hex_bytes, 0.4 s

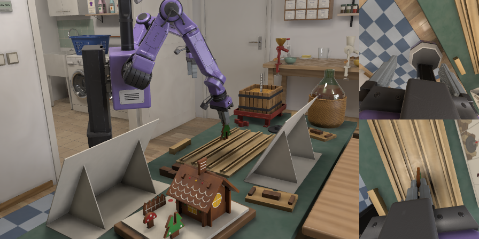R 188 463 1462, 24 94 24, 70 0 -71, 8. L 58 315 1880, 0 100 -1, 19 -1 -98, 94. Camera 625, -1 29 96, 100 4 0

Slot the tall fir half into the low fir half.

545B2257A719801A6FE81802804800800800800000
